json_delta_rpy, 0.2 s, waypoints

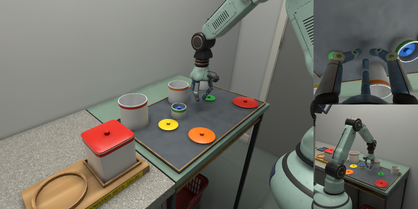R 448 -26 983, -2 0 -100, 68 73 -1, 22, tips 0 -19 147, 16 10 146, -17 10 146. Base. Camera -29 671 1393, 65 -59 -48, -68 -73 -3

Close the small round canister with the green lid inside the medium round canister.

{"arm": {"position": {"x": 6.6, "y": -52.1, "z": -5.6}, "rotation": {"roll": -0.2, "pitch": -0.7, "yaw": 0.0}, "grip": 0.15, "thumb": {"thumb_x": 0.0, "thumb_y": 0.0, "thumb_z": 0.1}, "index": {"index_x": -0.2, "index_y": 0.0, "index_z": 0.0}, "middle": {"middle_x": -0.7, "middle_y": 0.2, "middle_z": 0.0}}, "base": {"forward": -0.2, "left": -0.1, "turn_left": 0.0}}
